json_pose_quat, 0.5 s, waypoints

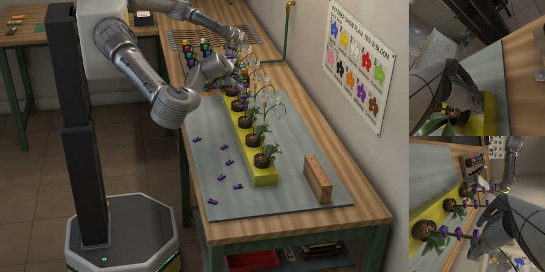R 534 -176 241, 70 7 -71, -9 100 1, 15, tips 16 30 122, 17 74 124, 7 48 74, -11 44 67. L 527 148 64, 11 -17 -98, 87 50 1, 0, tips 19 -46 120, 20 -55 121, 7 -49 67, -11 -47 60. Base. Camera 133 -1901 1163, 12 83 -54, 99 -16 -2
{"right": {"position": [0.534, -0.176, 0.241], "rotation": [0.382, -0.039, 0.923, 0.023], "gripper": 0.015, "thumb": [0.016, 0.030, 0.122], "index": [0.017, 0.074, 0.124], "middle": [0.007, 0.048, 0.074], "ring": [-0.011, 0.044, 0.067]}, "left": {"position": [0.527, 0.148, 0.064], "rotation": [0.091, 0.498, 0.861, -0.048], "gripper": 0.000, "thumb": [0.019, -0.046, 0.120], "index": [0.020, -0.055, 0.121], "middle": [0.007, -0.049, 0.067], "ring": [-0.011, -0.047, 0.060]}, "base": [0.000, 0.000, 0.000]}

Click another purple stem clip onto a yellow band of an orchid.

{"right": {"position": [0.518, -0.175, 0.245], "rotation": [0.381, -0.039, 0.923, 0.022], "gripper": 0.013, "index": [0.018, 0.072, 0.124], "middle": [0.007, 0.047, 0.079], "ring": [-0.011, 0.044, 0.070]}, "left": {"position": [0.527, 0.149, 0.054], "rotation": [0.092, 0.497, 0.861, -0.049], "thumb": [0.022, -0.073, 0.107], "index": [0.025, -0.032, 0.106], "middle": [0.007, -0.048, 0.068]}}
